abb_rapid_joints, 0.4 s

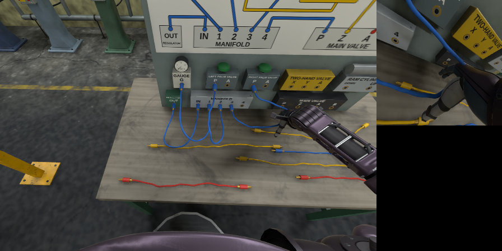R joints 30 62 -45 98 32 -61 65, 505 -355 892, 2 4 -100, 90 -44 0, 81, tips 13 -11 103, 20 89 104, 5 89 105, -8 34 55, -18 32 50. Torso joints 737. Base. Head 2 56. Camera 122 -1 1446, 56 2 -83, 3 -100 0
MoveAbsJ [29.7,62.0,-45.2,98.4,31.8,-60.8,65.3], vmax, fine, tool0;
g_MoveTo 80.6;
Set_thumb [12.9,-10.8,102.9];
Set_index [20.1,88.7,103.9];
Set_middle [5.5,89.4,105.2];
Set_ring [-8.1,33.8,55.4];
Set_little [-18.3,32.5,50.2];
Set_torso [737.1];
Set_base [0.0,0.0,0.0];
Set_head [1.6,56.0];

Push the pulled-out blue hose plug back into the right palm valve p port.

MoveAbsJ [30.2,60.3,-46.7,101.9,18.7,-63.8,72.4], vmax, fine, tool0;
Set_middle [5.5,89.6,105.2];
Set_ring [-8.2,33.8,54.7];
Set_little [-18.1,32.4,50.2];
Set_base [0.1,0.1,0.1];
